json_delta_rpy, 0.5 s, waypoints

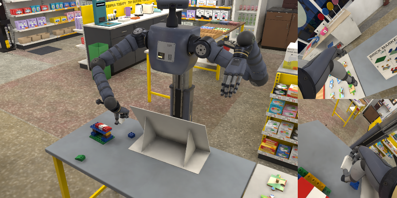R 391 -161 63, -3 -3 -100, -99 -13 3, 27, tips 16 18 108, 16 75 107, 6 45 63, -11 43 56, -22 41 51. L 381 477 443, 0 0 -100, -100 0 0, 96, tips 15 12 123, 21 -106 124, 4 -106 125, -13 -107 122, -28 -104 102. Base. Camera 1394 767 907, -73 -51 -45, -57 82 -2

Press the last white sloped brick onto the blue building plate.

{"right": {"position": {"x": 7.2, "y": -7.6, "z": 15.8}, "rotation": {"roll": 0.0, "pitch": -1.8, "yaw": -21.2}, "grip": 0.12, "thumb": {"thumb_x": 0.9, "thumb_y": 14.8, "thumb_z": -5.0}, "index": {"index_x": 1.7, "index_y": -11.3, "index_z": -3.5}, "middle": {"middle_x": 0.0, "middle_y": 0.0, "middle_z": -0.1}, "ring": {"ring_x": -0.2, "ring_y": 0.3, "ring_z": -0.1}, "little": {"little_x": 0.4, "little_y": 0.0, "little_z": -0.1}}, "left": {"position": {"x": -0.1, "y": 0.0, "z": 0.0}}}
